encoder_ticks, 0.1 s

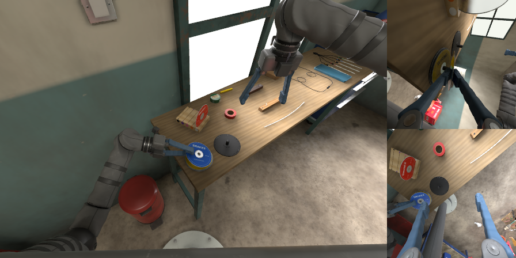R joints 94 48 -80 102 141 -128 100, 521 -247 266, 0 0 -100, 0 -100 0, 124. L joints 10 15 -15 100 -126 96 -8, 450 4 48, 0 -94 -34, 0 -34 94, 0. Camera 97 -1 622, 64 -1 -77, -2 -100 0
3123,2594,1136,3203,3657,591,3188,124,2163,2215,1882,3189,616,3135,1958,0

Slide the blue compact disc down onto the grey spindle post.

3123,2594,1136,3203,3657,591,3188,124,2159,2215,1879,3171,621,3127,1940,0
